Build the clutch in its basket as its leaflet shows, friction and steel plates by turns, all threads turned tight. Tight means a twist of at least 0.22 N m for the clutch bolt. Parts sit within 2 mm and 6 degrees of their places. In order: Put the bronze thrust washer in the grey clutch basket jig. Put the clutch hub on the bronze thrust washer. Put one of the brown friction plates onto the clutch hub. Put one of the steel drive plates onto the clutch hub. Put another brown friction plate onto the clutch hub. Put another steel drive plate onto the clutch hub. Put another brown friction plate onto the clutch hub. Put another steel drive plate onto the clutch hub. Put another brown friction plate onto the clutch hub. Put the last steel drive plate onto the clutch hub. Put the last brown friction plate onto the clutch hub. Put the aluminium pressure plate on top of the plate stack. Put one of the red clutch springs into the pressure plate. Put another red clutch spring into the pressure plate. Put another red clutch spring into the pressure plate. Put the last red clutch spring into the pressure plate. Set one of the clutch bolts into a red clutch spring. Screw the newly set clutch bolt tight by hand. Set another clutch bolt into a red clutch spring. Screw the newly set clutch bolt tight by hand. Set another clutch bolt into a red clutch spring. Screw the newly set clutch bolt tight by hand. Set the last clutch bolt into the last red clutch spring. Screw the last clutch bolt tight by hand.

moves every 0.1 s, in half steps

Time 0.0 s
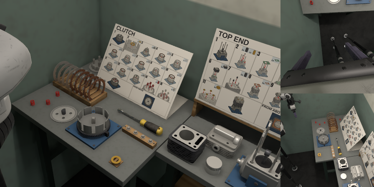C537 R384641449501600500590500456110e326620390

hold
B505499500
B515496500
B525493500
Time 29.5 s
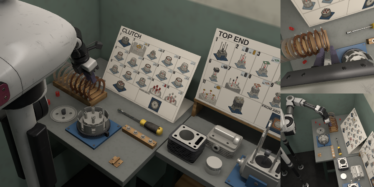C537 R460680508522594527577500437019e363618459

hold
hold
hold
hold
R502500501
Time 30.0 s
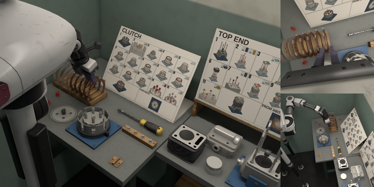C537 R460681510523593530579500439019e363618459

R502504501
R502508504
R503514507
R503520510503500500500
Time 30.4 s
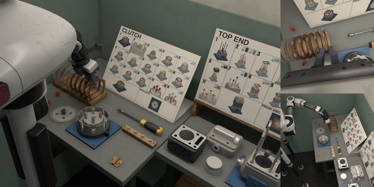C537 R460683511523593530579500439019e363619460

R503522510
R501518508
R501510506500498500500
hold
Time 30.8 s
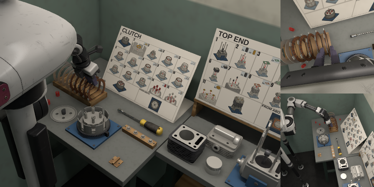C537 R461686512523592531580500439019e364622461

hold
hold
R500500500500500500482
hold
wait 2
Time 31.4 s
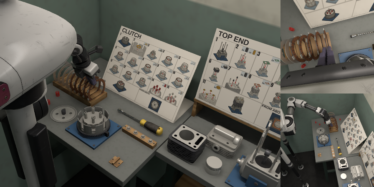C537 R461686512523592531580500440003e364622461

hold
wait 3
R500496500e504490501
R500488500
R500476500
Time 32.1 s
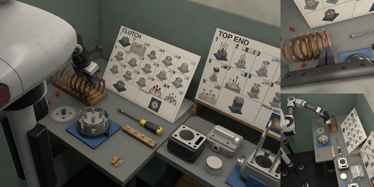C537 R461685512523592531580500440002e364620461

R498464499
R498456496493502495500
R497454493485504490500
R494462488474506479500
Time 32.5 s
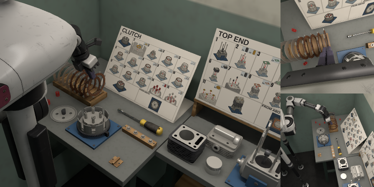C537 R460677511527593527579495439002e363618459

R490474483462510470500e473546476
R487486473455512463500
R489494467450512459500
R490502459449512458500e488592479
